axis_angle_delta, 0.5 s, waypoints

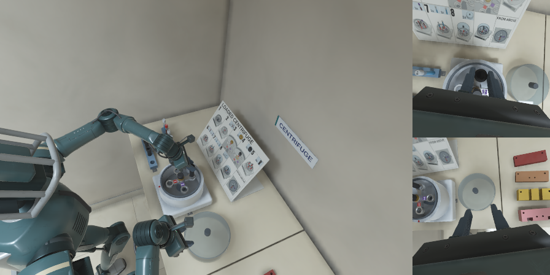R 409 -263 250, 50 0 -87, -1 -100 0, 43. L 579 3 205, 48 -12 -87, -25 -97 0, 27. Base. Camera 300 -518 1050, 37 55 -75, 85 -52 3

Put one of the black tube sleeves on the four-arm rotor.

right position: 0.0 0.0 0.0
left position: 0.0 0.1 -1.3; rotation: -0.29 0.70 -0.65 0.1; gripper: 0.0
base: 0.0 0.0 0.0
